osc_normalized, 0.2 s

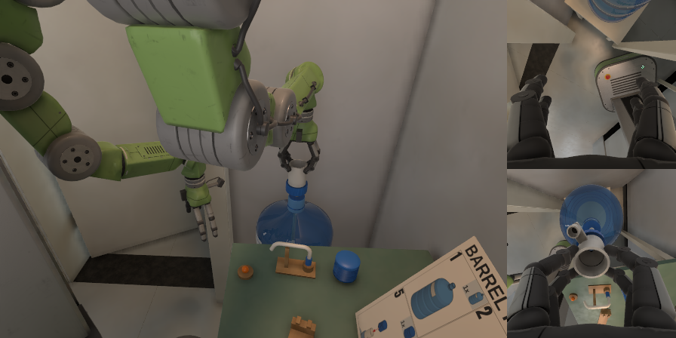R 561 -3 163, 0 0 -100, 50 -87 0, 35, tips 19 -25 145, 18 26 146, -18 24 146, -18 -25 146. L 330 198 -24, 0 0 -100, -32 -95 0, 126, tips 18 74 147, 18 -74 147, -18 -74 147, -18 74 147. Base. Camera -76 -430 636, 61 58 -54, 69 -73 -1

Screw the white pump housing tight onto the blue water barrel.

[0.007, 0.003, -0.006, 0.000, 0.000, 0.000, 0.68, 0.000, 0.000, 0.000, 0.003, -0.001, 0.006, 0.000, 0.000, 0.000, 0.000, 0.000, 0.000, 0.000, 0.000, 0.000, 0.000, 0.000, 0.000, -1.00, 0.000, 0.000, 0.000, 0.000, 0.000, 0.000, 0.000, 0.000, 0.000, 0.000, 0.000, 0.000, 0.000, 0.000, 0.000]
